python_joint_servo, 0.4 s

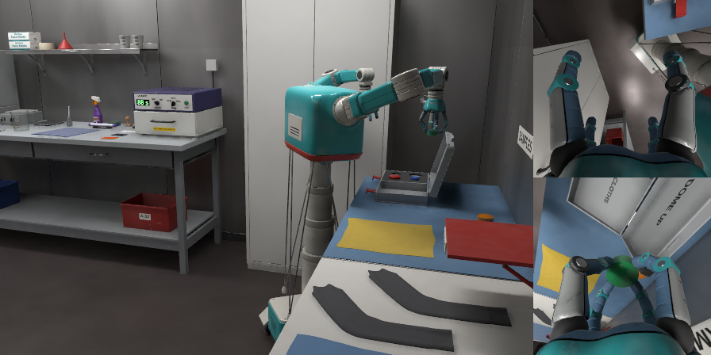R joints 103 104 -85 126 -66 92 -91, 319 -391 313, 0 0 -100, 69 -72 0, 38, tips 0 -26 122, 27 0 122, 0 26 122, -25 0 122. L joints 86 70 -59 132 -71 95 -7, 319 220 288, 1 0 -100, 0 -100 0, 126, tips 0 73 123, 73 0 123, 0 -73 123, -73 0 123. Torso joints 503. Base. Camera -831 -2099 628, 25 93 -25, 96 -26 -1
right.servo_j([1.789, 1.811, -1.485, 2.204, -1.156, 1.597, -1.591])
right.gripper.move(0.038)
right.move_thumb(0.000, -0.026, 0.122)
right.move_index(0.027, 0.000, 0.122)
right.move_middle(0.000, 0.026, 0.122)
right.move_ring(-0.025, 0.000, 0.122)
left.servo_j([1.506, 1.218, -1.028, 2.300, -1.235, 1.663, -0.129])
left.gripper.move(0.126)
left.move_thumb(0.000, 0.073, 0.123)
left.move_index(0.073, 0.000, 0.123)
left.move_middle(0.000, -0.073, 0.123)
left.move_ring(-0.073, 0.000, 0.123)
torso.move(0.503)
base.move(0.000, 0.000, 0.000)

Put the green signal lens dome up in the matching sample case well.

right.servo_j([1.854, 1.522, -1.596, 2.261, -1.199, 1.427, -1.269])
right.gripper.move(0.024)
right.move_thumb(0.000, -0.015, 0.118)
right.move_index(0.010, 0.000, 0.116)
right.move_middle(0.000, 0.010, 0.116)
right.move_ring(-0.010, 0.000, 0.116)
left.servo_j([1.507, 1.219, -1.027, 2.299, -1.234, 1.664, -0.130])
